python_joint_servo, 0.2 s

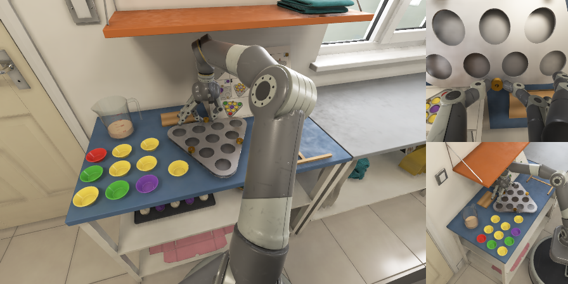R joints 52 35 49 75 -55 97 -104, 627 -222 807, 1 2 -100, 36 93 2, 21, tips 0 -24 175, 30 115 164, 0 21 177, -30 113 167. Torso joints 423. Base. Head -31 42. Camera 12 113 1298, 63 -38 -67, -52 -86 0
arm.servo_j([0.912, 0.618, 0.853, 1.302, -0.952, 1.697, -1.814])
arm.gripper.move(0.021)
arm.move_thumb(0.000, -0.024, 0.175)
arm.move_index(0.030, 0.115, 0.164)
arm.move_middle(0.000, 0.021, 0.177)
arm.move_ring(-0.030, 0.113, 0.167)
torso.move(0.423)
base.move(0.000, 0.000, 0.000)
head.move(-0.542, 0.737)

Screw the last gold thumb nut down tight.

arm.servo_j([0.879, 0.588, 0.784, 1.309, -0.895, 1.670, -1.430])
arm.gripper.move(0.007)
arm.move_thumb(0.000, -0.019, 0.174)
arm.move_index(0.030, 0.110, 0.167)
arm.move_middle(0.000, 0.013, 0.175)
arm.move_ring(-0.030, 0.110, 0.169)
head.move(-0.540, 0.737)
